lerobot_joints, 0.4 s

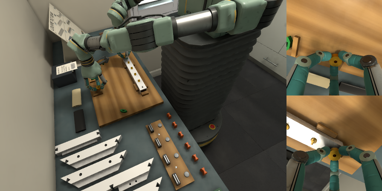R joints 59 48 -67 126 116 -124 -154, 391 -219 828, 0 1 -100, -1 -100 -1, 20, tips 0 -17 146, 16 9 146, -16 10 146. L joints 88 -10 -112 41 131 -88 35, 599 -59 814, 0 0 -100, -77 64 0, 20, tips 0 18 147, 13 -7 146, -18 -11 147. Torso joints 325. Base. Camera 558 547 1368, -20 -61 -77, -91 40 -8
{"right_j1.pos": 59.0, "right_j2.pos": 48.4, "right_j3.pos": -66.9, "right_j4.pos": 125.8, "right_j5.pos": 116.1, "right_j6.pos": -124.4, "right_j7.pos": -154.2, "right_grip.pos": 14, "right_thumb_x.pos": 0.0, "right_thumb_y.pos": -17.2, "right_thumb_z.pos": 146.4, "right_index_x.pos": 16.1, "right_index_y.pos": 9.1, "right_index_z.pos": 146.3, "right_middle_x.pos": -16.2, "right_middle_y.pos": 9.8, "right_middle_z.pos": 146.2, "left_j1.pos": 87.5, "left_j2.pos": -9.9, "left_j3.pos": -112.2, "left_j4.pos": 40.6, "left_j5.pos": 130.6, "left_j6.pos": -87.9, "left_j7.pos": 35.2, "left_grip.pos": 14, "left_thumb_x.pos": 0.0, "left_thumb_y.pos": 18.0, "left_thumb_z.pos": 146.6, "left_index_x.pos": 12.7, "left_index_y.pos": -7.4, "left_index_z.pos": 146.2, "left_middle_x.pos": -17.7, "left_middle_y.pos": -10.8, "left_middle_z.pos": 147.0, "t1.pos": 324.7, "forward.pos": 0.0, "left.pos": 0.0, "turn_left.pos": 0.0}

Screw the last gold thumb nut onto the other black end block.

{"right_j1.pos": 59.3, "right_j2.pos": 48.5, "right_j3.pos": -67.1, "right_j4.pos": 125.8, "right_j5.pos": 116.1, "right_j6.pos": -124.2, "right_j7.pos": -154.3, "right_grip.pos": 4, "right_thumb_x.pos": 0.0, "right_thumb_y.pos": -10.5, "right_thumb_z.pos": 143.6, "right_index_x.pos": 9.0, "right_index_y.pos": 4.4, "right_index_z.pos": 143.2, "right_middle_x.pos": -8.9, "right_middle_y.pos": 4.8, "right_middle_z.pos": 142.4, "left_j1.pos": 101.3, "left_j2.pos": 2.0, "left_j3.pos": -122.9, "left_j4.pos": 78.9, "left_j5.pos": 129.2, "left_j6.pos": -72.0, "left_j7.pos": 77.6, "left_grip.pos": 4, "left_thumb_x.pos": 0.0, "left_thumb_y.pos": 11.1, "left_thumb_z.pos": 144.0, "left_index_x.pos": 5.4, "left_index_y.pos": -3.6, "left_index_z.pos": 142.5, "left_middle_x.pos": -8.2, "left_middle_y.pos": -4.4, "left_middle_z.pos": 142.5, "t1.pos": 323.5, "forward.pos": 0.0, "left.pos": -0.1, "turn_left.pos": 0.0}
